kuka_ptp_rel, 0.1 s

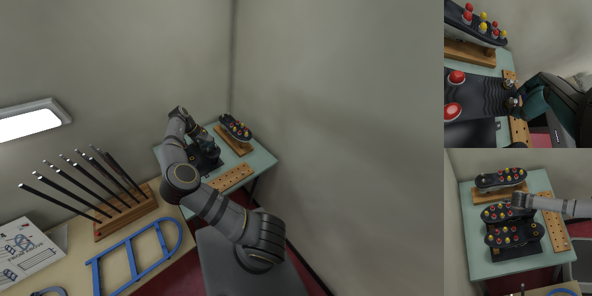R joints -54 65 -74 71 26 95 107, 497 45 941, 0 1 -100, -48 -88 -1, 10, tips 7 23 103, 14 55 105, 5 37 53. Torso joints 520. Base. Camera 14 134 1490, 63 -21 -75, -32 -95 0

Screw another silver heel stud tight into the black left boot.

PTP_REL {A1 -3.84, A2 -2.02, A3 -0.48, A4 4.86, A5 -2.40, A6 -6.27, A7 -6.38}
GRIP(15.7)
SET_thumb({thumb_x 0.4, thumb_y -1.1, thumb_z -0.1})
